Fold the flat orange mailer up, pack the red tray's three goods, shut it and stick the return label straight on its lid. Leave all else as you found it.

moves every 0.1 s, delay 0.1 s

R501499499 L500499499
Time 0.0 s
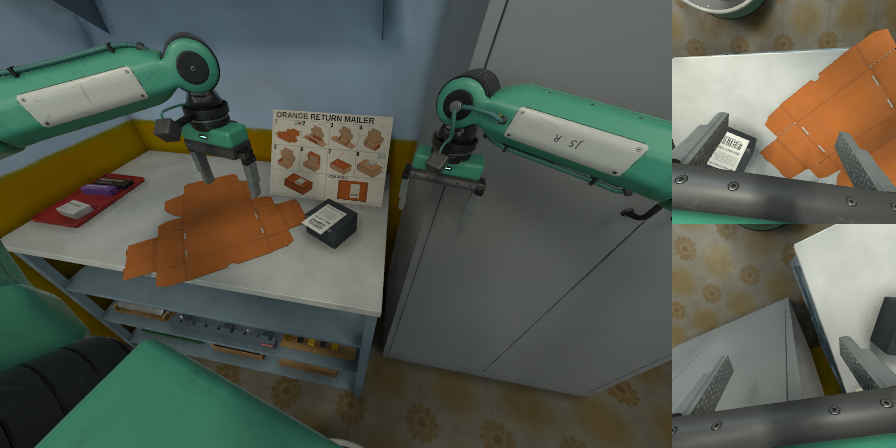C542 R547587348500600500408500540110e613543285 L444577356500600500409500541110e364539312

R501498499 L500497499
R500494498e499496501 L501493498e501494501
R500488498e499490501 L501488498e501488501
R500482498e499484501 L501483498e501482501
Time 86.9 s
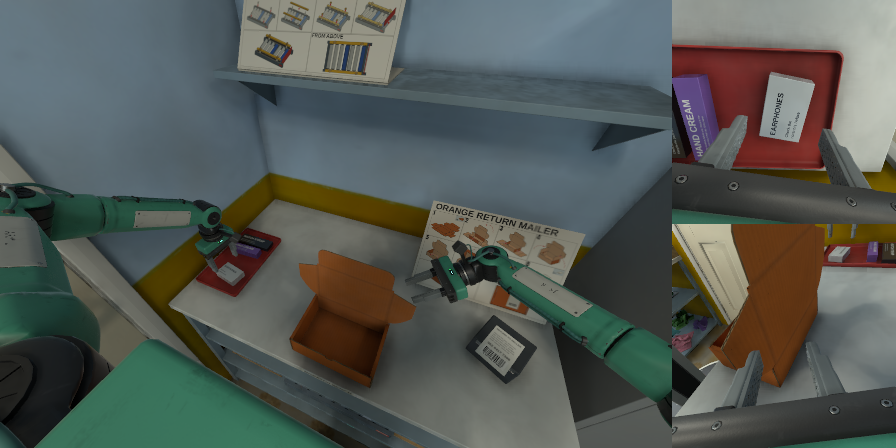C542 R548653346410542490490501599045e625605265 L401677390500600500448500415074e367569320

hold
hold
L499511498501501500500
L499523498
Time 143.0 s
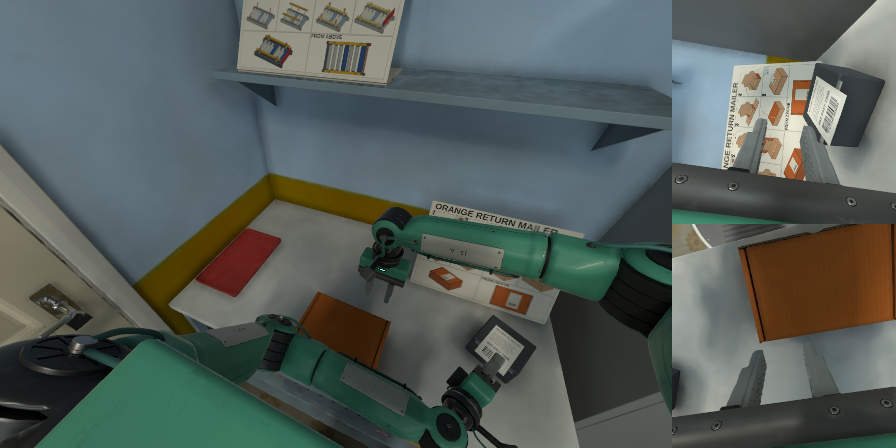C542 R525649339494599487410500543038e601574294 L588657303578514562489599492035e460647308

L501510500
L503523503
L506536506
L508541509e507502494
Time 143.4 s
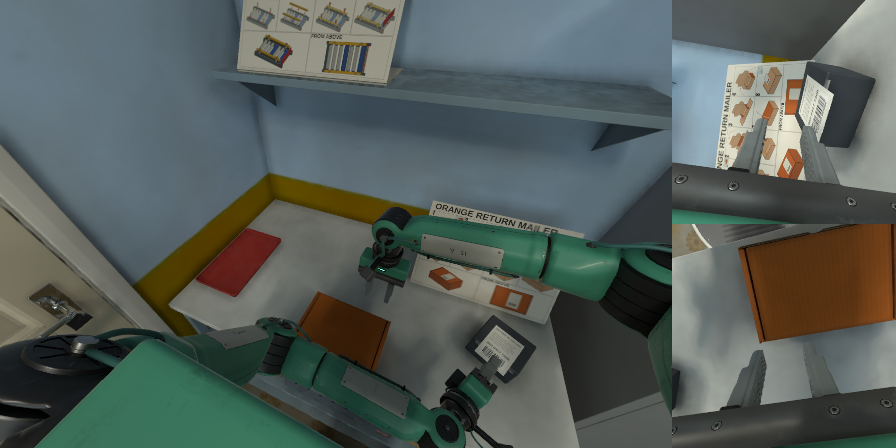C542 R525649339494599487410500543038e601574294 L589664305578514562489599492035e461648307

L512531511
L515516513
L516508512
L514504510500500500465
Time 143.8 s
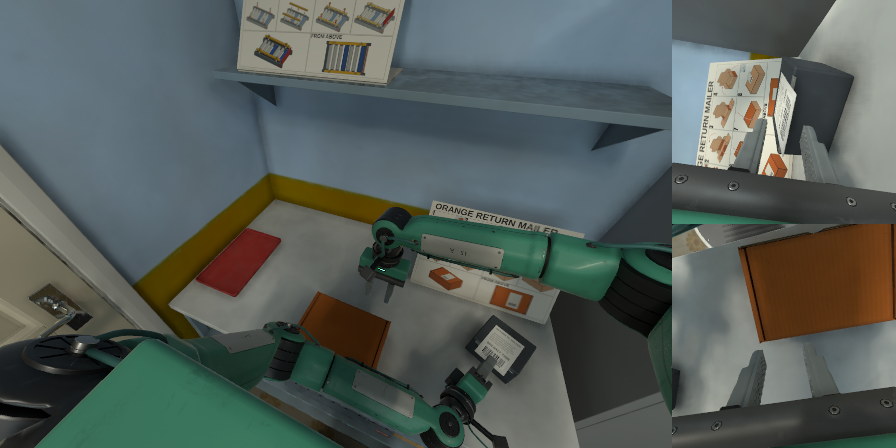C542 R525649339494599487410500543038e601574294 L594676309578513562489599492035e465648304

L509501506
hold
hold
hold
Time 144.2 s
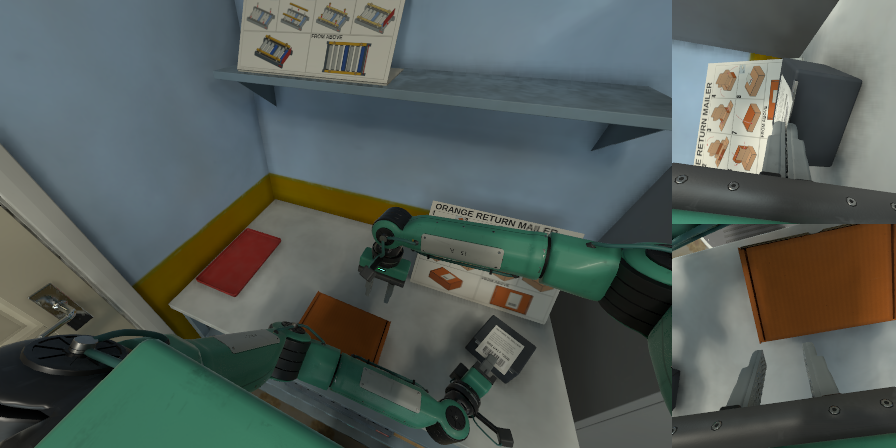C541 R525649339494599487410500543038e601574294 L598676312578513562490599492000e469647304

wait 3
L499500499
L499492499
L498482499e498495510
L496471497500501501500e497493513
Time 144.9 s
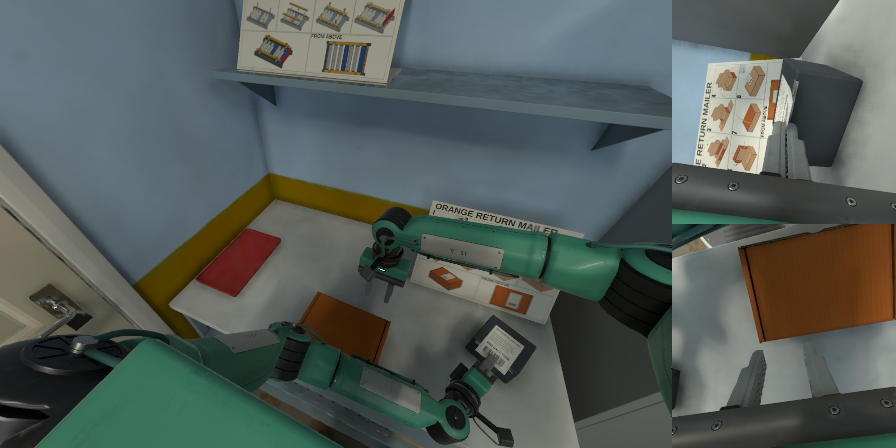C542 R525649339494599487410500543038e601574294 L598675312578513562490599492000e468647304

L491465495500500501500e493494512
L479465496500498500500e484497510
L465471498500496500500e474500509
L450484504500494500500e462504507
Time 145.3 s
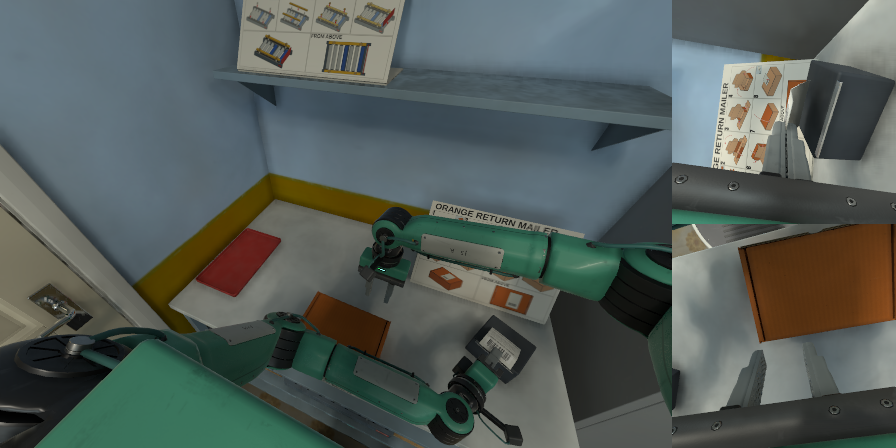C542 R524649339494599487410500543038e601574294 L593662311577514562489599491000e464645309

L441495509500492500500e455505504
L437500511500491499500e451504502
L436501510501490499500e450501500
L435501510501490500500e449499499
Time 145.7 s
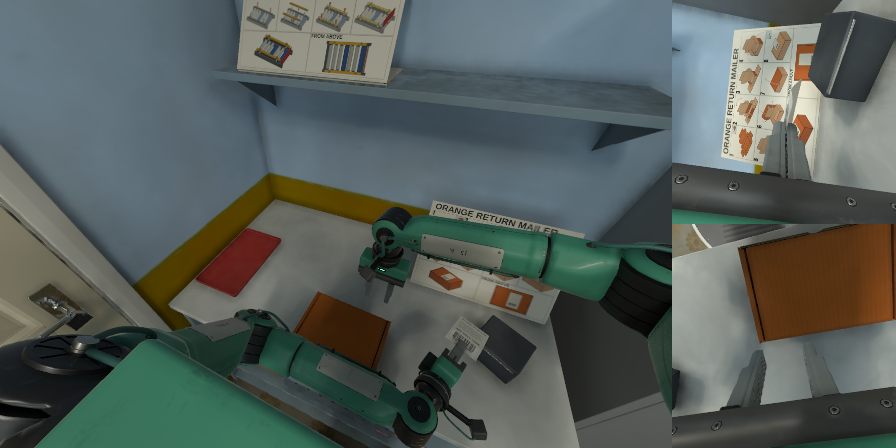C542 R525649339494599487410500543038e601574294 L570658314570515570490599490000e445647311

L436500510500490500500e449496498
L434501511500490499500e448494497
L435501511501491499500e449491496
L436501510501491500500e450488495
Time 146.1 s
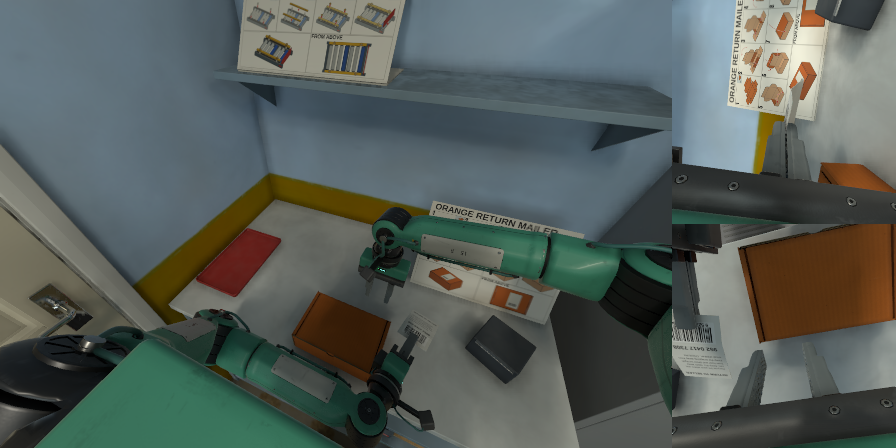C542 R525649339494599487410500543038e601574294 L542658319560514579491599488000e423645311

L436501510500490500500e451484494
L436500510500490500500e452481494
L441500509501491500500e456480494
L453500507501493500500e466482495
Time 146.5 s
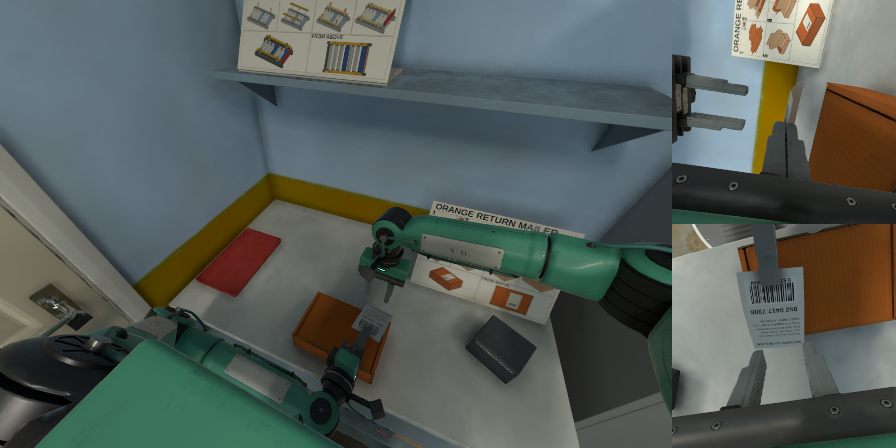C542 R525649339494599487410500543038e601574294 L514659323549514586493599487000e401638308

L467500504500495500500e476486497
L483500501500497500500
L495499500
hold
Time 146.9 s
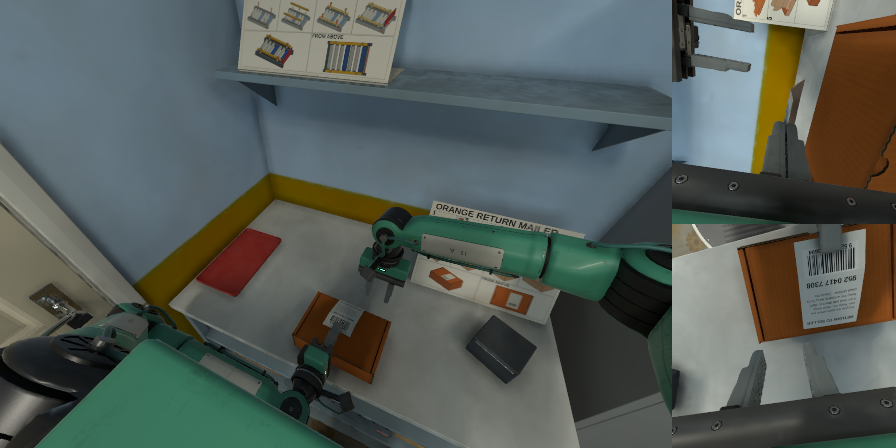C542 R525649339494599487410500543038e602574294 L499659325543514589494599487000e390632306

hold
hold
hold
R493506499 L501508498
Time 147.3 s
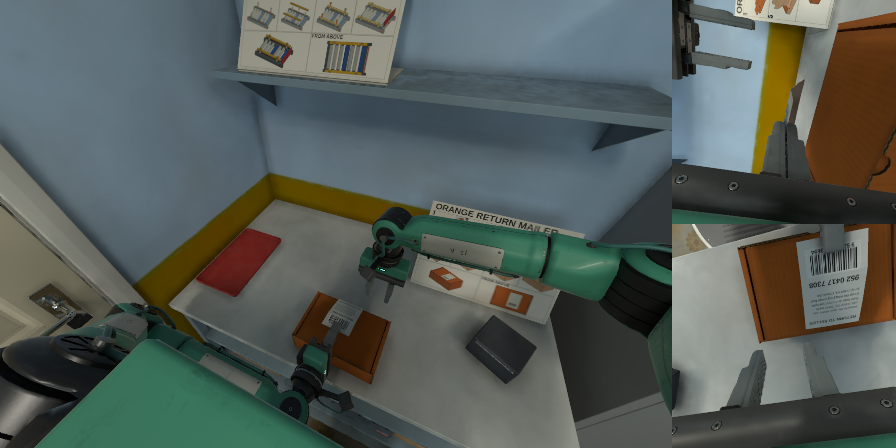C542 R525649339494599487410500543038e601574294 L499659326542514590494599487000e390632306

R484514500 L501516498499500500500
R473523502 L500519498498500501500
R467529504 L500518497497500502500
R466536502 L500518496497500502500
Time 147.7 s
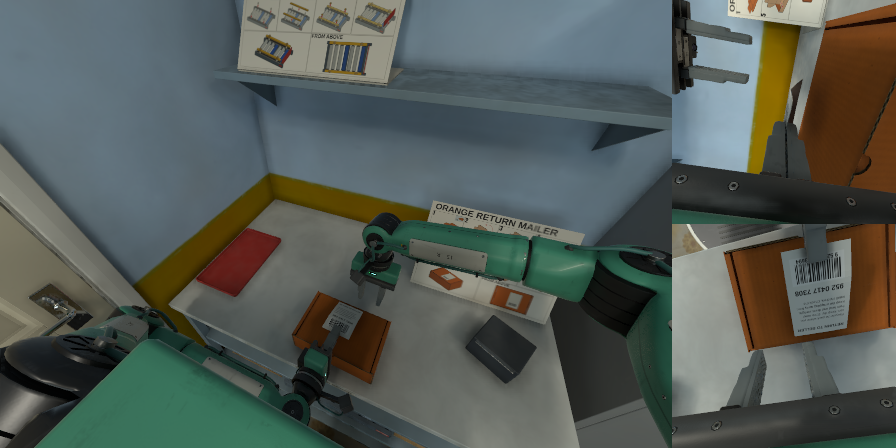C542 R520653340494599487410500543038e595578296 L499664326542515590494599487000e390634305

R472537501 L499516496497500501500
R484533499 L500515496497500501500e503501501
R494525498 L500513497497500502500
R499518498 L500508498
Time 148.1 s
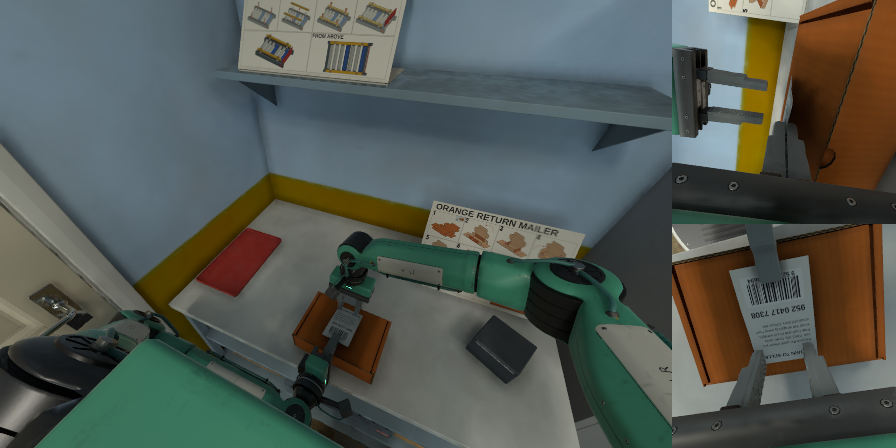C542 R507670341494599487410500543038e583588298 L499672324542520589492598481000e392635304

R500513499
R501510499
R501508499
hold
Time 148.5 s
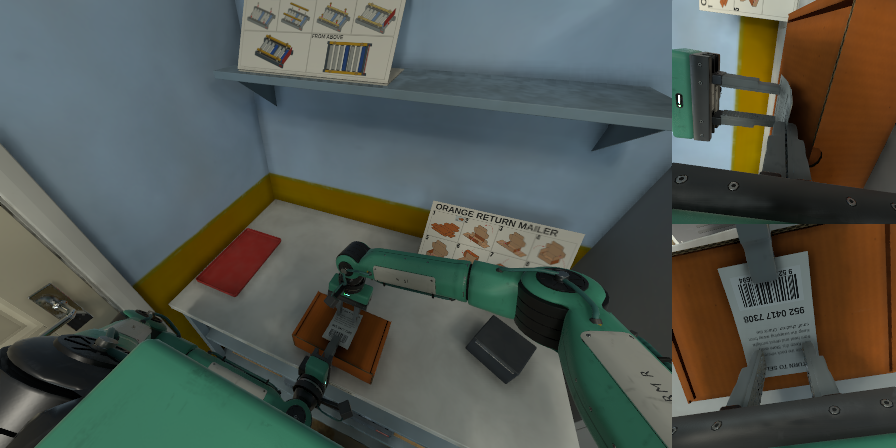C542 R506677341494599487410500543038e581592298 L498675324541522588490597480000e392635304

R501504499500500500503
hold
hold
hold
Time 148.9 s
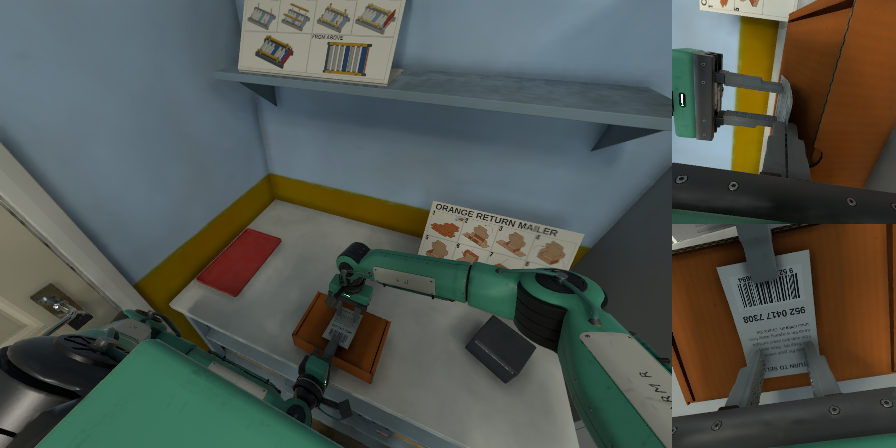C541 R506678341494599487410500543040e581592298 L498675325541522588490597480000e392635305

hold
L500497498500500500511
L500496499
L500497498
L500498497
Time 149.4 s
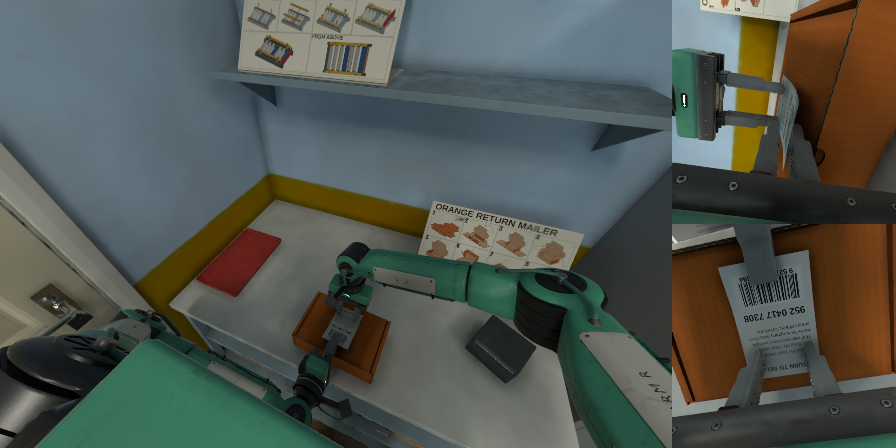C541 R506678341494599487410500543040e581592298 L498674325541522588490597480011e391635305

L496496490
L491494483
L480492488499502503500
L469490498497505506500
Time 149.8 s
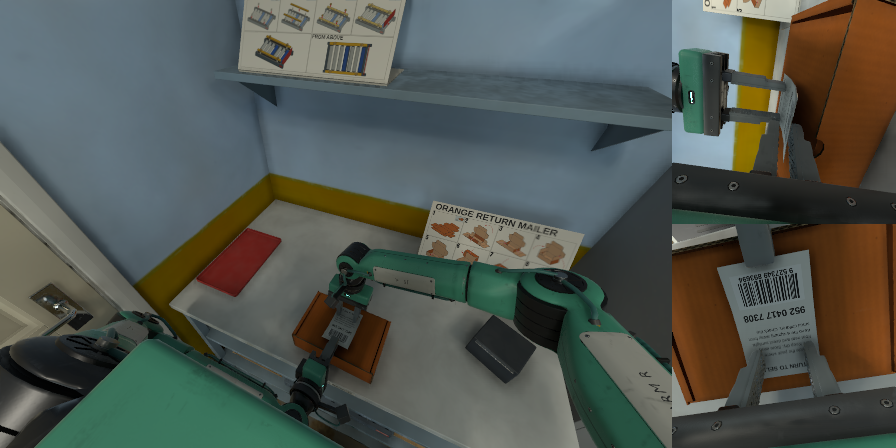C541 R506678341494599487410500543040e581592298 L496673321541522588490597480011e390635303

L458488513496508508500e455446513
R499502497 L452488524495511510540e451429514
R496497490 L450488528495512511540e450420506
R493492482 L450487528495511511540e455418497
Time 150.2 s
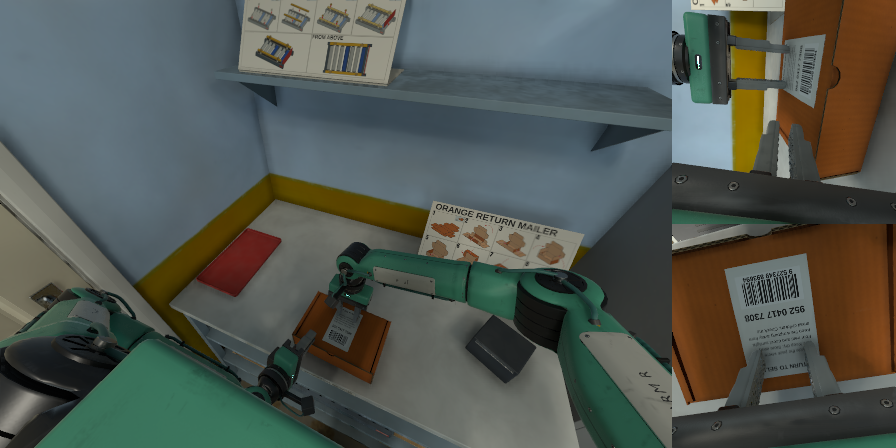C541 R506678342494599488410500543040e581592298 L482669324547531583479595477011e372614307

R492492479 L449486527495511511528
R493499479 L452487525495510511500
R495506486 L461489520496508509500
R499509495 L473493514497506506500
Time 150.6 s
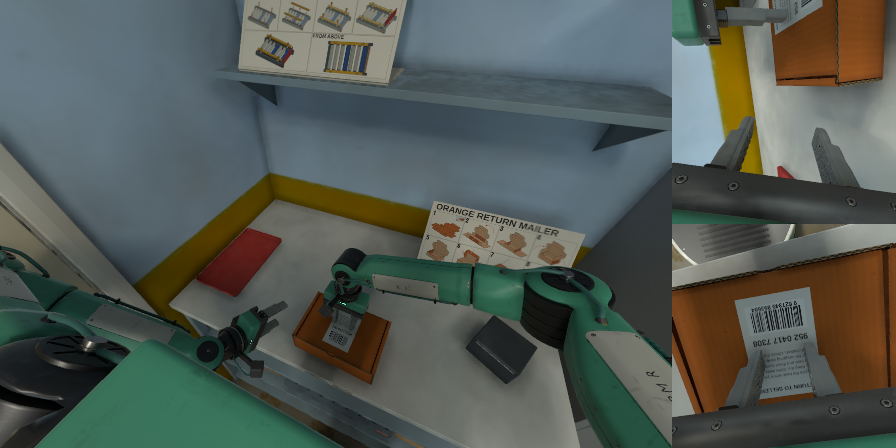C542 R503676333494599488409500543041e583591298 L458663337554547570457587475060e356579302

L486497507
R500502498 L496498503500501501500
R497496491
R493491483
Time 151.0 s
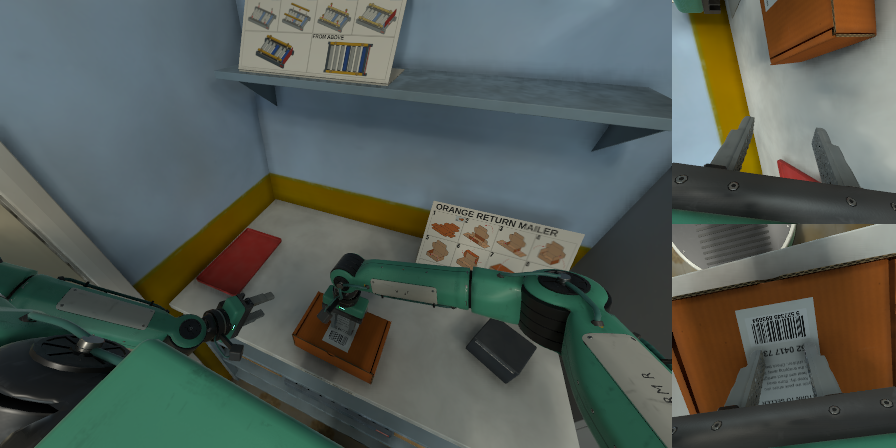C541 R503678332494599487410500543041e582592298 L451661341556552565451584475060e352569298

R491493479
R492500480
R495506487
R499508495
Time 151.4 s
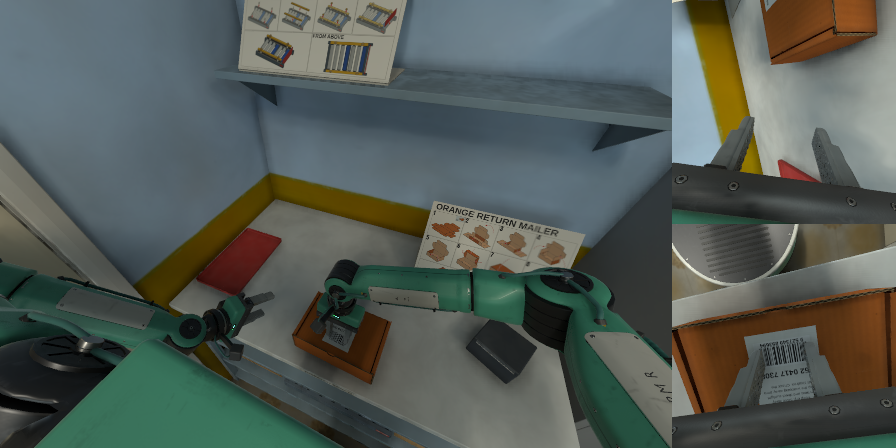C542 R499676325494599487410500543041e583592297 L451661341556552565451584475060e352569298

R500506499 L501500499
R501500499
R501490499
R505477497500500500519
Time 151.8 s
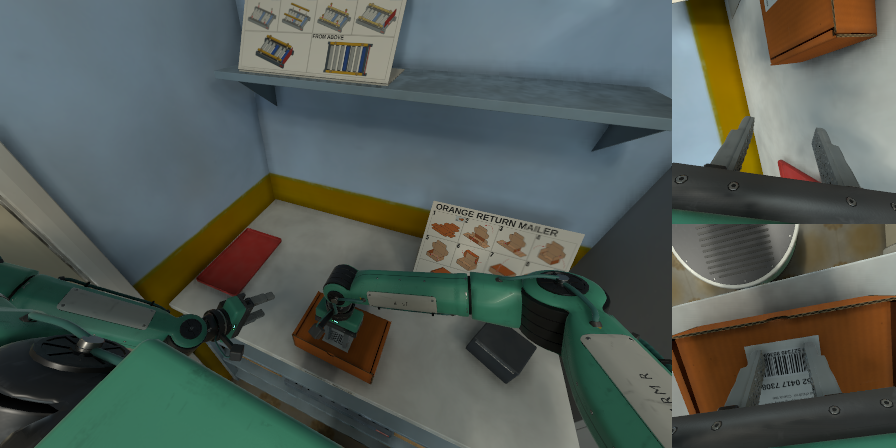C541 R499678324494599487410500543041e582593297 L451661341556552565451584475060e352570298

R522468490
R540467483
R551468479
R555470477
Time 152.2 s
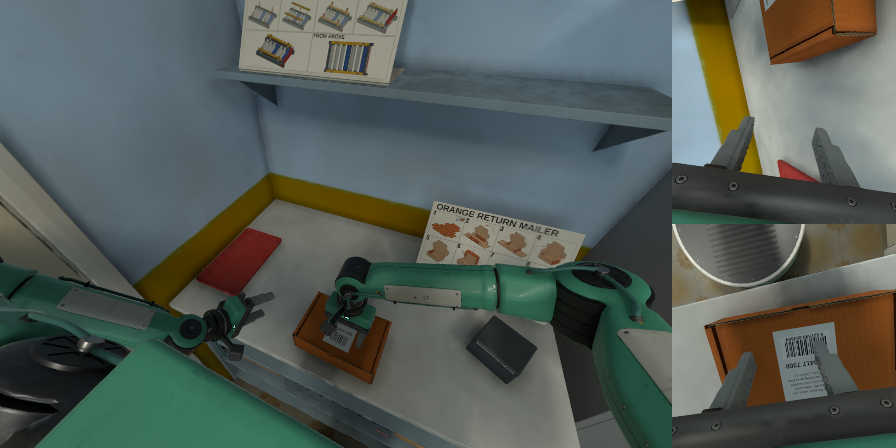C542 R508667320494599487410500543060e594585295 L451661341556552565451584475060e353570297

R554473477e549476476
R552474477e547474473
R542478481e538480475
R531484486e526490480
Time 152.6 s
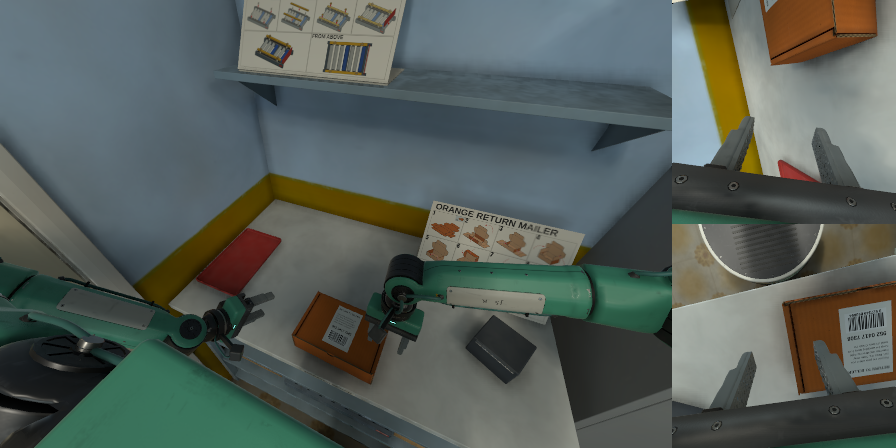C542 R530655311493599488410499543060e616574285 L451661341556552565451584475060e352570298

R517492493e512495490
hold
hold
hold
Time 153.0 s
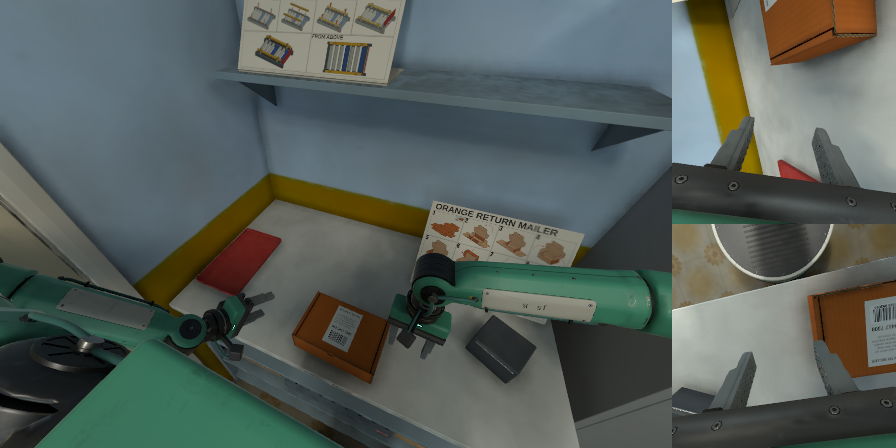C541 R538651308494599487410500543060e623571280 L450661341556552565451584475060e352570298

hold
R501499498
hold
hold
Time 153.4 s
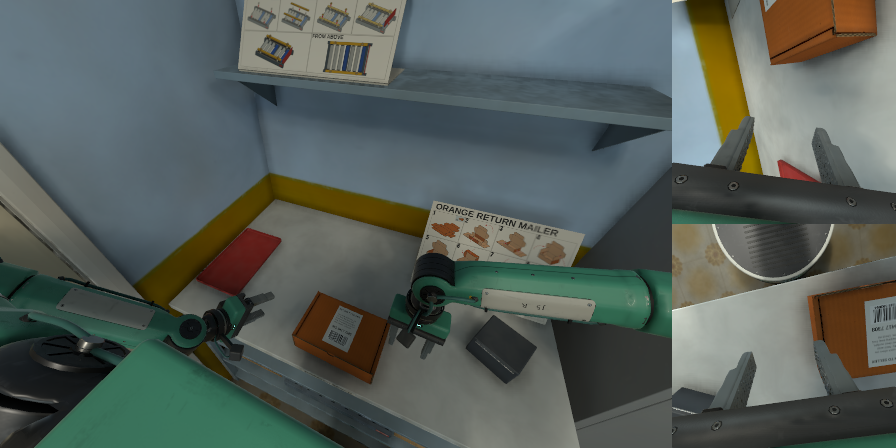C542 R538651308494599487410500543060e623571280 L451661341556552565451584475060e352570298

hold
hold
hold
hold
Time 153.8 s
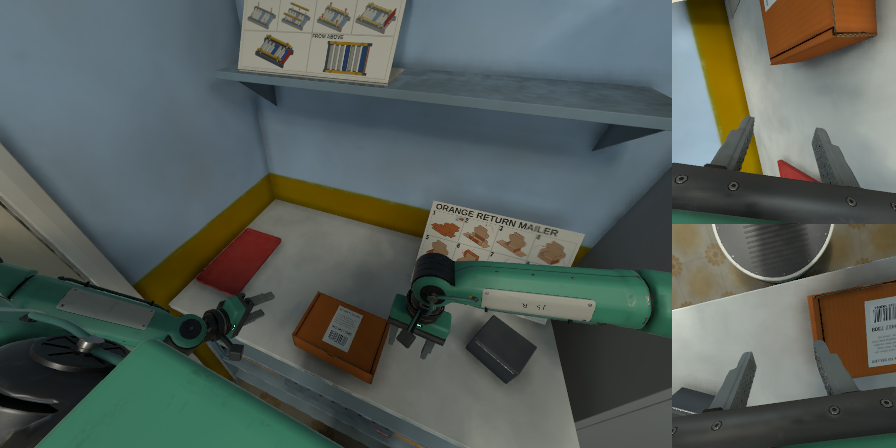C542 R538651308494599487410500543060e623571280 L451661341556552565451584475060e352570298

hold
hold
hold
hold
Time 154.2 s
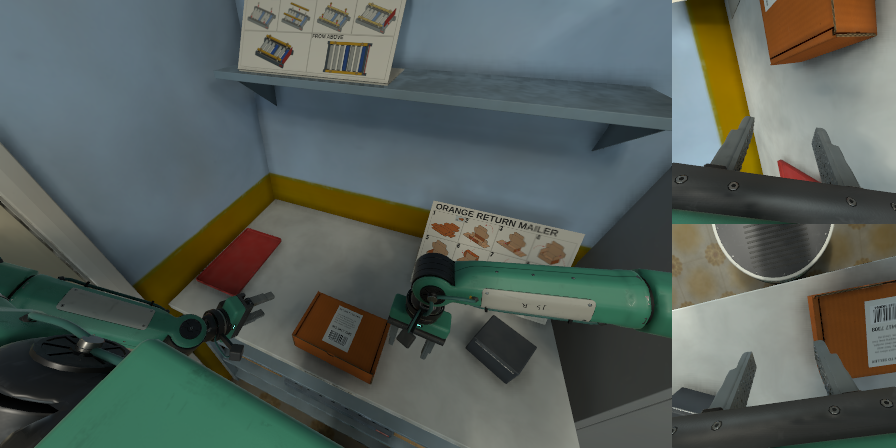C542 R538651308494599487410500543060e623571280 L451661341556552565451584475060e352570298

done
